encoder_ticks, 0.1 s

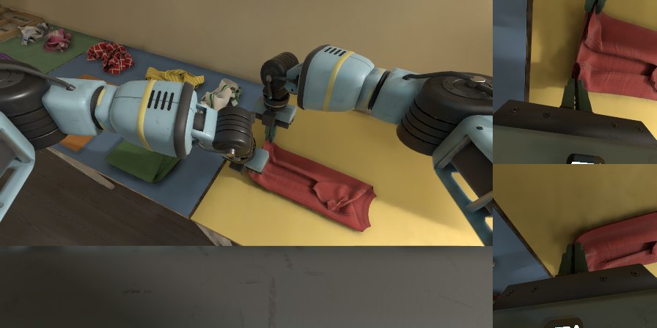R joints 113 13 -98 64 -84 83 80, 579 -76 55, -13 1 -99, -48 -87 5, 3. L joints 116 17 -106 106 -109 66 67, 464 -12 57, 20 -18 -96, -48 -88 6, 4. Torso joints 388. Base. Head 0 58. Camera 190 0 516, 53 0 -85, 0 -100 0
3329,2195,928,2779,1088,2992,2958,3,3373,2240,848,3257,802,2794,2806,4,388,0,0,2048,2048,2708

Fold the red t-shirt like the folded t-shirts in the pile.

3345,2230,939,2832,1092,2988,2973,5,3397,2218,858,3261,824,2830,2818,6,388,0,0,2048,2048,2707
